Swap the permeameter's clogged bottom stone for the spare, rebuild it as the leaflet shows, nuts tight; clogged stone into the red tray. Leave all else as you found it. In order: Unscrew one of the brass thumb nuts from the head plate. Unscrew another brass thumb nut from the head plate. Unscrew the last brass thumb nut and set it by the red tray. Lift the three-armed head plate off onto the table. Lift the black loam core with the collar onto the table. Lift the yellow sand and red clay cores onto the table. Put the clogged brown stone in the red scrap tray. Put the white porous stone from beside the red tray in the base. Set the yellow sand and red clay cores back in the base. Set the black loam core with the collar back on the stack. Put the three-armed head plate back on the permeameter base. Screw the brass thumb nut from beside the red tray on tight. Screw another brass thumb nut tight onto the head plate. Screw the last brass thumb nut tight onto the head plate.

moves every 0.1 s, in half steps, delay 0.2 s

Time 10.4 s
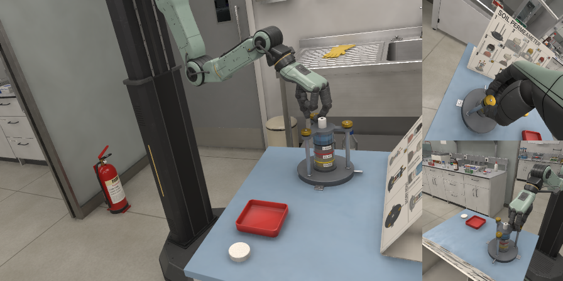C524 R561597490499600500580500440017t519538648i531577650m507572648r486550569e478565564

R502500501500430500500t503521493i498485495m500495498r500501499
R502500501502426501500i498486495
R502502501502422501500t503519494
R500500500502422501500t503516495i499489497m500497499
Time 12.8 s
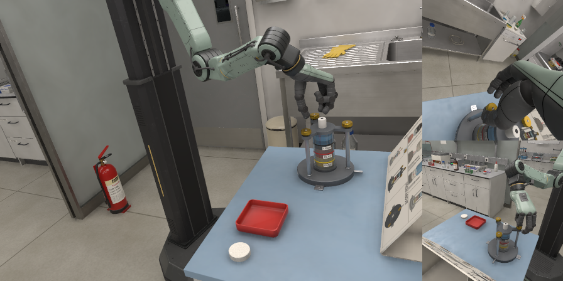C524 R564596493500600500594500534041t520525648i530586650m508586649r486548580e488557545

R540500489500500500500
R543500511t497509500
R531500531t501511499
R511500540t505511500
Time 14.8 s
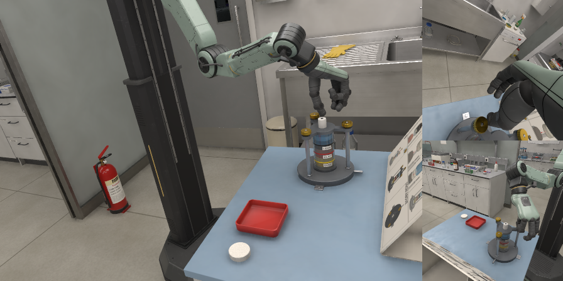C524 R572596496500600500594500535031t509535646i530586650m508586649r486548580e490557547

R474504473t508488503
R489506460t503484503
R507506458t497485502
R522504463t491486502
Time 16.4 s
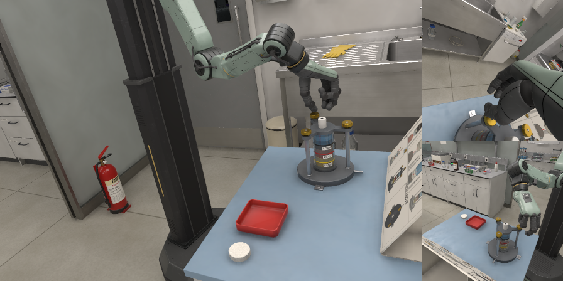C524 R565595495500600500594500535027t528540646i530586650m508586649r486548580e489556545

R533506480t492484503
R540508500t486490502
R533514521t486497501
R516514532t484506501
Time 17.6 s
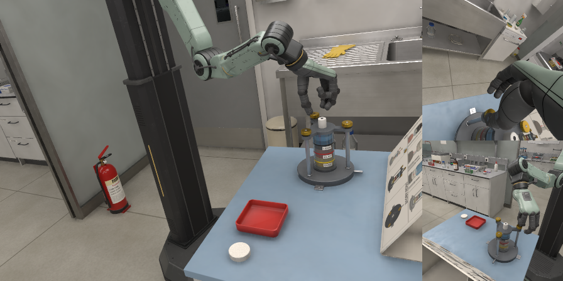C524 R565594494499600499594501534037t514529648i530586650m508586649r486548580e489556545

R501512481t501503500
R502512490t499499501
Rt498496501
Rt497493501
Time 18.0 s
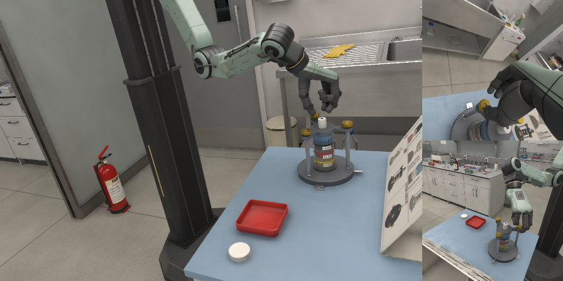C524 R564594489499600500594501534029t520538647i530586650m508586649r486548580e490555542

Rt497491502
Rt496489502
R499512497t496487502
R499508497t495486502
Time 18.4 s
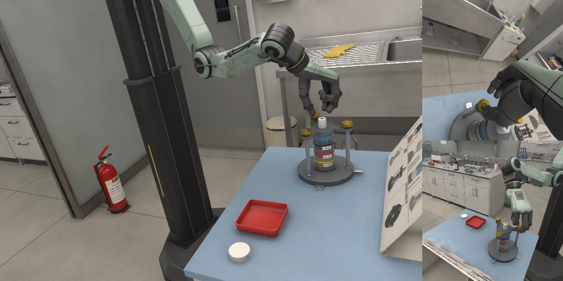C524 R565594489500600499594501534030t521537647i530586650m508586649r486548580e490555542

R497502497t495485502i500499500m500499500
R497496497t496486502
R498486499t501498500i501500500m500500501
R488488508t502503500i500501500
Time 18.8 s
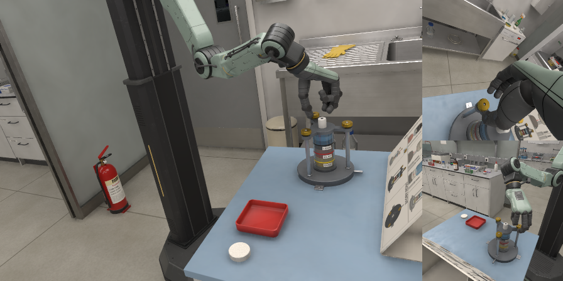C524 R564593488500600500594500534044t517522649i530585650m508585649r486548580e490555542

R478496513t503505500i500501500m500501500
R484500509
R495502502
R500510500
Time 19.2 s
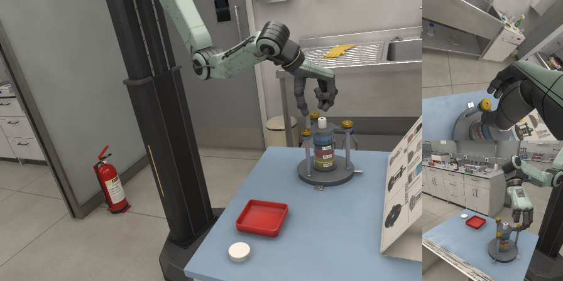C524 R561592490500600500594500534041t519526649i531586650m508586650r486548580e488556544

R500518500
R500518500
R500514500
hold
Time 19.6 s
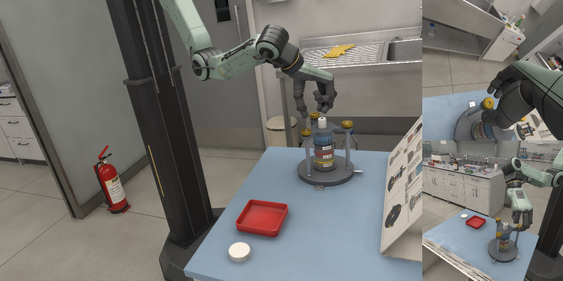C524 R561595490500600500594500534040t520526649i531586650m508586650r486548580e487556544

hold
hold
R506500517
R510498529
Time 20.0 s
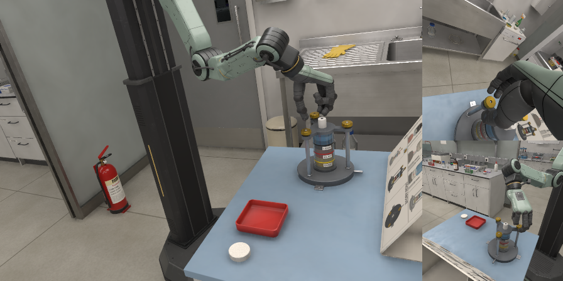C524 R561596490500600500594500534040t520526649i531586650m508586650r486548580e487556544

R515498512
R517500487
R524500475
R531500473t498503499
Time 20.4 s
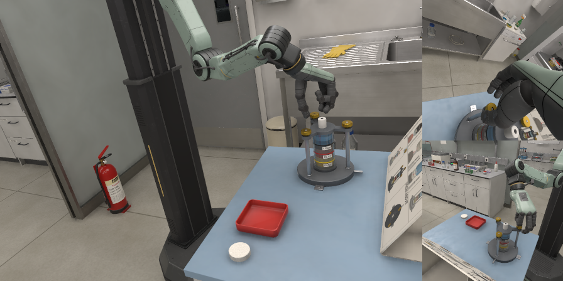C524 R564595492500600500594500534043t521524649i531586650m508586650r486548580e488556545

R540500489t497506499
R543500511t498509498
R529498530t501511499
R511498540t505511499
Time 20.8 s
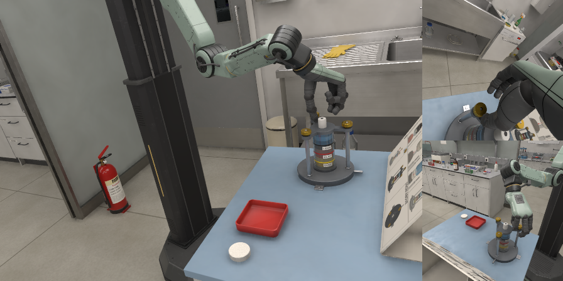C524 R571596489500600500594500534046t515521649i531586650m508586650r486548580e493553541

R485500541t507507500
R468500535t509502500
R461500513t508497501
R465502491t505494501
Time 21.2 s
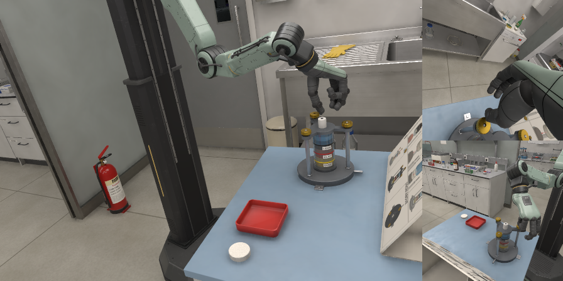C524 R570595497500600499594500535031t519535647i531586650m508586650r486548580e490557547

R478502473t501493501
R493502461t498492501
R510500461t494493501
R526498465t490495501
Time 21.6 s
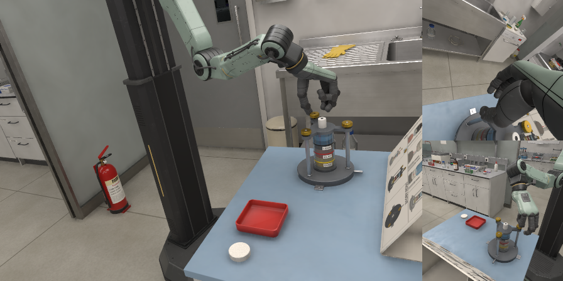C524 R565595494500600500594500534038t529529648i531586650m508586650r486548580e489557545

R538498484t488502500
R544500508t490508499
R533500527t495512499
R513498539t501513499
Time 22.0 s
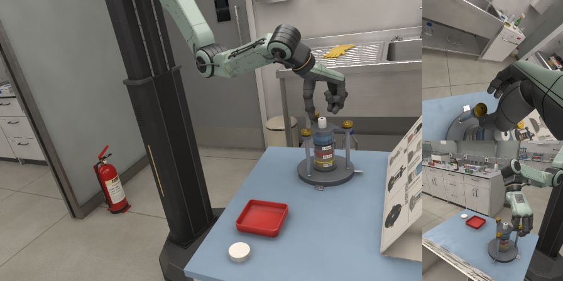C524 R572595490500600500594500534048t513518649i531586650m508586650r486548580e493553541

R487498542t505510499
R468500535t508504500
R462502511t506498501
R464502489t504495501
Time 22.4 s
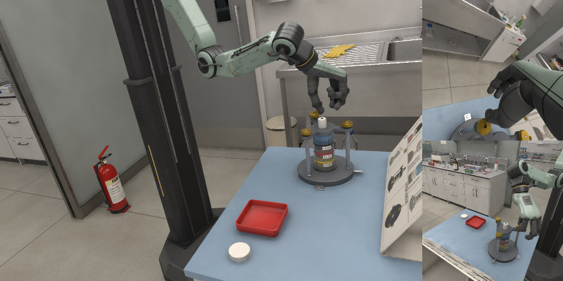C524 R569595498500600499594500535032t518534647i531586650m508586650r486548580e490557547

R479502471t501494501
R496502460t499493501
R513500460t495494501
R527500467t492499500
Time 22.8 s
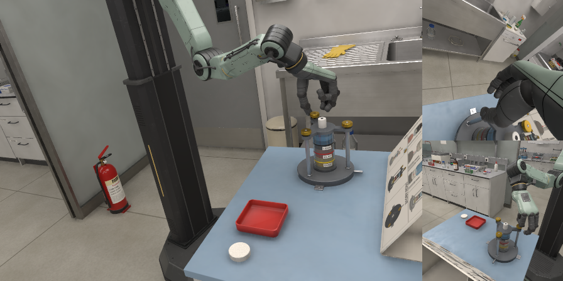C524 R565595492500600500594500534044t526523649i531586650m508586650r486548580e489557545

R538502489t492505499
R541500511t496507499
R528498529t501508499
R509500540
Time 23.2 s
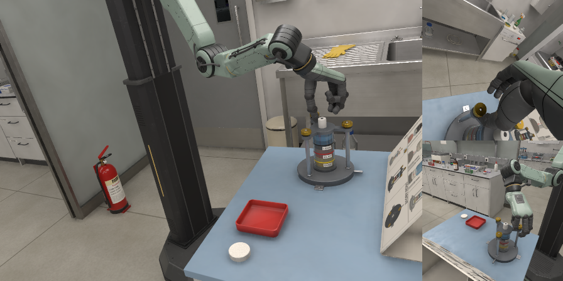C524 R571595489500600500594500534044t514523649i531586650m508586650r486548580e493553541

R486500538t505503500
R469500531t507499501
R462502511t505495502
R464502489t503493502
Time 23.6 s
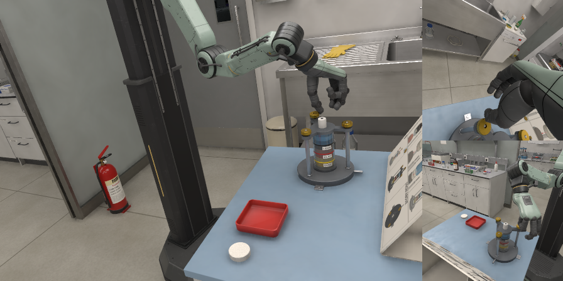C524 R569595498500600499594500535034t520533648i531586650m508586650r486548580e490557547

R479500471t500493501
R493502461
R501500458t496497500
R502500460t495502499i500498500m500499500
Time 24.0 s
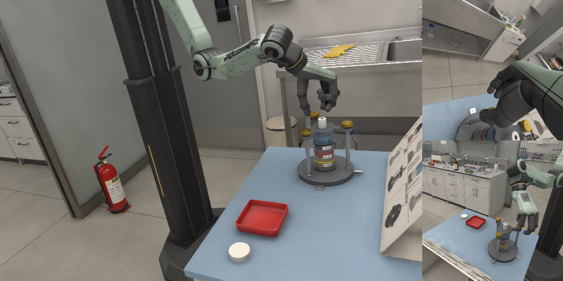C524 R565595493500600500594500534043t524523649i531586650m508586650r486548580e489556545

R490502488t498507499
R474502512t500515498i500494499m500495499r500500497
R477502515t501522495i499491498m500491497r500500496
Rt499499500i500501500m500500501r500500501
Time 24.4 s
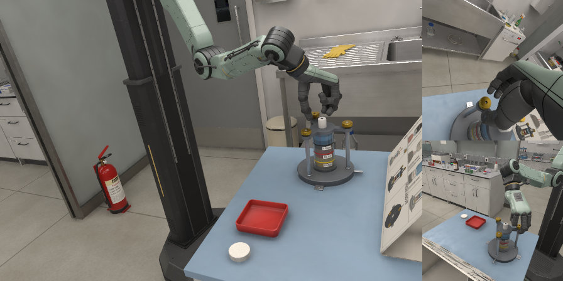C524 R562596489500600500594500534035t520529648i531583650m508584649r486548579e488556544

Rt499492501m500503501r500500502
Rt500501500i500499500m500499500
Rt503528491i499485496m499486495r500501498
Rt506549478i497474492m499476490r500500496
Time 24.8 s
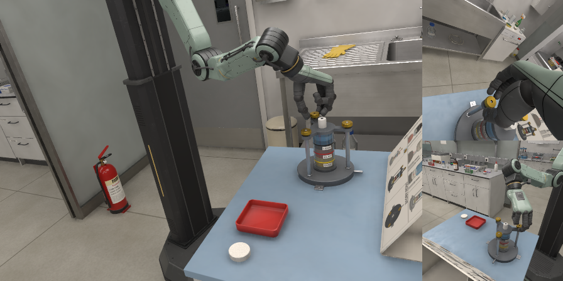C524 R561596490500600500594500534033t519531648i530583650m508583649r486548579e487556544

Rt500494502i501504501m500502502r500500501
Rt502510498i499495499m500498500r500500501
Rt505530488i498484495m499488495r500501499
Rt507548474i497475490m499478489r500500496
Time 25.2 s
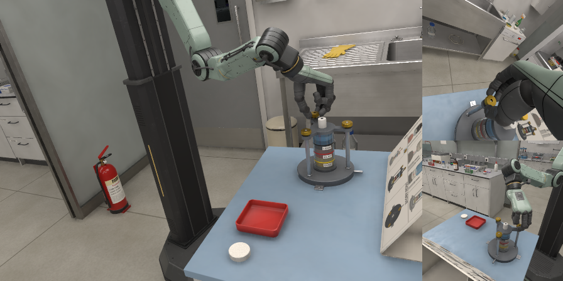C524 R561596490500600500594500534022t519537648i531578649m508577649r486548579e487556544

R499496502t507544477i497478492m499481491r500500496
R501494503t506542479m500482492r500500497
Rt506538482i496479493m500483493r500500497
R502496501t505534485i497481493m500485494r500501497
